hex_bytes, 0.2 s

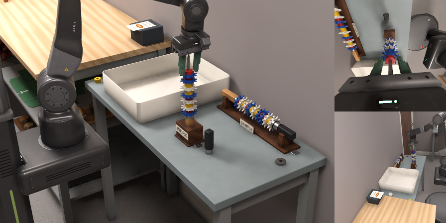R 45 715 1561, -8 99 14, -86 0 -51, 42. Base. Camera 979, -2 49 87, 100 4 0

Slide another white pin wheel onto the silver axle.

70F7E17C97F97FC7FF596800800800
